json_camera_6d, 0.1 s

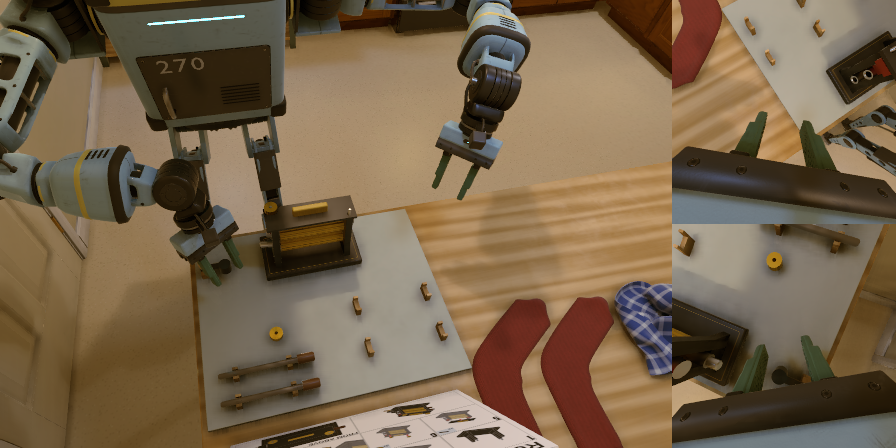R -216 92 907, 27 77 58, -67 58 -46, 44. L 229 -73 929, -26 82 51, -85 -44 27, 44. Base. Camera 872, 4 -59 -80
{"right": {"position": [-0.216, 0.092, 0.907], "rotation": [0.692, 0.261, -0.673, -0.668, 0.584, -0.461], "gripper": 0.044}, "left": {"position": [0.229, -0.073, 0.929], "rotation": [-0.449, 0.361, -0.817, -0.854, -0.442, 0.274], "gripper": 0.044}, "base": [0.000, 0.000, 0.000]}

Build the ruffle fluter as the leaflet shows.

{"right": {"position": [-0.220, 0.102, 0.912], "rotation": [0.710, 0.223, -0.668, -0.642, 0.597, -0.482], "gripper": 0.044}, "left": {"position": [0.229, -0.073, 0.930], "rotation": [-0.449, 0.361, -0.817, -0.854, -0.442, 0.274], "gripper": 0.044}, "base": [0.000, 0.000, 0.000]}
